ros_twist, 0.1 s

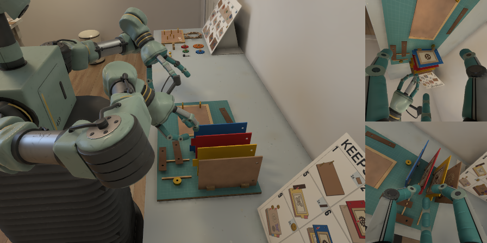R 488 -103 156, 71 0 -70, 0 -100 0, 27, tips 0 -22 146, 18 11 147, -18 11 147. L 447 108 192, 49 -51 -70, 69 72 -4, 142, tips 0 82 147, 71 -41 147, -71 -41 147. Base. Camera 442 -667 626, 4 79 -62, 100 -7 -2

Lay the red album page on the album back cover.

right_twist: {linear: {x: 0.002, y: 0.002, z: -0.031}, angular: {x: 0.00, y: 0.00, z: 0.00}}
right_gripper: {position: 0.027}
right_thumb: {thumb_x: 0.000, thumb_y: 0.000, thumb_z: 0.000}
right_index: {index_x: 0.000, index_y: 0.000, index_z: 0.000}
right_middle: {middle_x: 0.000, middle_y: 0.000, middle_z: 0.000}
left_twist: {linear: {x: 0.000, y: 0.000, z: 0.000}, angular: {x: 0.00, y: 0.00, z: 0.00}}
left_gripper: {position: 0.142}
left_thumb: {thumb_x: 0.000, thumb_y: 0.000, thumb_z: 0.000}
left_index: {index_x: 0.000, index_y: 0.000, index_z: 0.000}
left_middle: {middle_x: 0.000, middle_y: 0.000, middle_z: 0.000}
cmd_vel: {linear: {x: 0.000, y: 0.000}, angular: {z: 0.00}}
